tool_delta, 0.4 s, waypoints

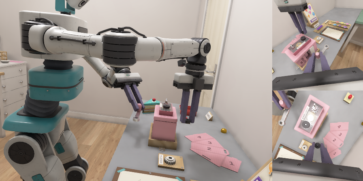R 210 262 690, 0 100 0, 98 0 22, 24. L 34 268 797, 44 66 -61, -81 0 -58, 20. Base. Camera 396, 2 24 97, 100 -8 0

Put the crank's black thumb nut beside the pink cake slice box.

R457510531499500576477 L439514554500500500480 B500500500
